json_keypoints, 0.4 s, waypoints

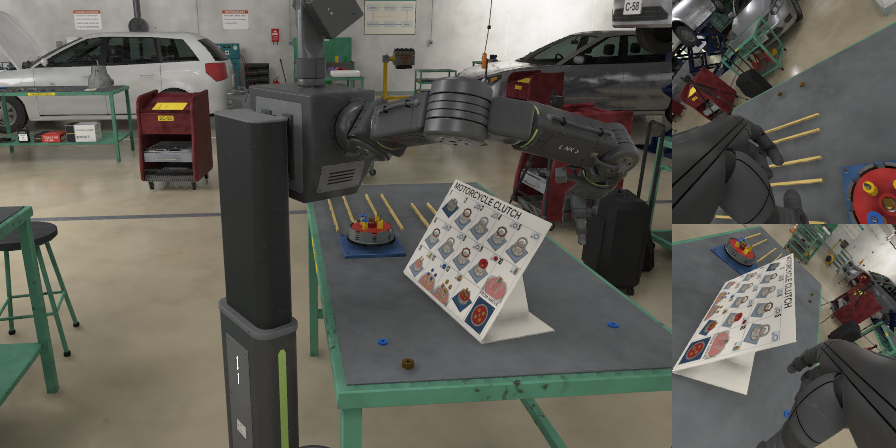R 305 -521 1138, 0 0 -100, 64 77 0, 60, tips 12 -10 103, 13 89 103, 5 36 62, -8 34 55, -18 33 50. L 451 299 1138, 0 0 -100, -100 0 0, 16, tips 14 -19 91, 14 -59 91, 5 -37 62, -8 -33 56, -18 -33 50. Base. Camera -693 -1126 1504, 56 77 -31, 81 -59 0
{"right": {"points": [305.0, -520.8, 1257.8, 279.1, -551.7, 1137.9, 330.4, -490.1, 1137.7], "thumb": [12.4, -10.2, 103.3], "index": [12.9, 88.9, 103.4], "middle": [5.0, 36.2, 62.4], "ring": [-8.2, 33.9, 55.1], "little": [-17.8, 32.6, 50.4]}, "left": {"points": [451.2, 299.3, 1258.2, 433.2, 299.2, 1138.1, 469.3, 299.1, 1138.2], "thumb": [13.9, -19.0, 90.6], "index": [14.2, -58.9, 91.3], "middle": [5.2, -36.6, 62.3], "ring": [-8.1, -33.4, 55.6], "little": [-18.0, -32.5, 49.6]}, "base": [0.0, 0.0, 0.000]}

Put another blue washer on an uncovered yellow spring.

{"right": {"points": [435.8, -539.1, 1170.3, 388.8, -562.0, 1055.1, 459.9, -525.9, 1046.8], "thumb": [12.4, -10.4, 103.5], "index": [13.0, 88.9, 103.4], "ring": [-8.2, 33.5, 55.3], "little": [-17.6, 32.7, 50.5]}, "left": {"points": [451.3, 299.2, 1257.7, 433.3, 299.1, 1137.7, 469.4, 299.0, 1137.7], "thumb": [14.0, -18.9, 90.6], "index": [13.9, -58.5, 91.3], "middle": [5.3, -36.6, 62.4], "ring": [-8.1, -33.4, 55.7], "little": [-17.5, -32.9, 48.8]}, "base": [0.0, 0.1, 0.000]}
